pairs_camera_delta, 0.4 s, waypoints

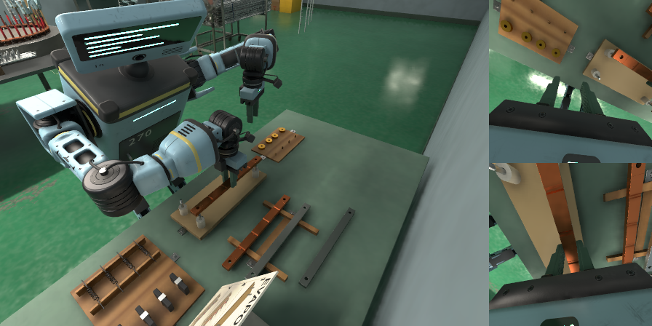R -48 58 833, 2 76 65, 78 40 -49, 24. L 30 -173 959, 2 76 65, -40 60 -69, 40. Base. Camera 674, -2 -76 -65

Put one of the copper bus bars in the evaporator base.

R: position x=+0 y=+5 z=+5 rotation rx=+0.2 ry=-0.6 rz=-0.6 grip=-14 | L: position x=+0 y=+0 z=+1
